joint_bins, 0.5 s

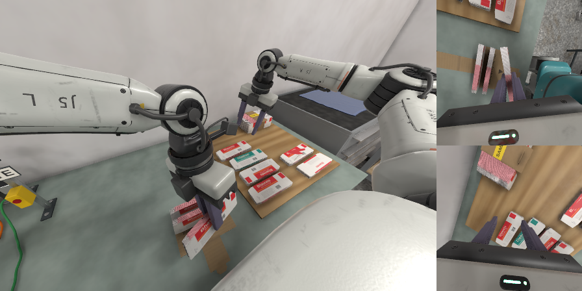R joints 115 72 -110 87 -82 85 90, 495 -463 977, 17 5 -98, -95 -24 -18, 67. L joints 124 -10 -106 93 -43 66 10, 263 -129 976, -20 -6 -98, -95 -23 21, 14. Torso joints 336. Base. Camera 139 -51 1316, 62 -46 -64, -59 -81 0

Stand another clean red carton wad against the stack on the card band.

120 107 110 114 135 135 189 134 137 123 127 136 100 128 83 20 127 128 128 128
